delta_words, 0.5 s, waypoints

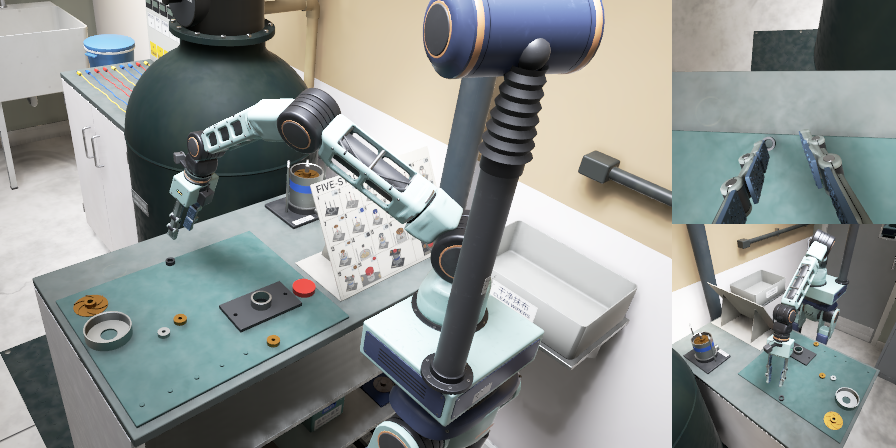R -324 862 1258, -30 94 19, 55 0 83, 42. Base. Camera 974, 5 55 84, 100 -8 0

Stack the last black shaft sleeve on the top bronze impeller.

R left 26 down 43 near 24 ccw 1 B500500500
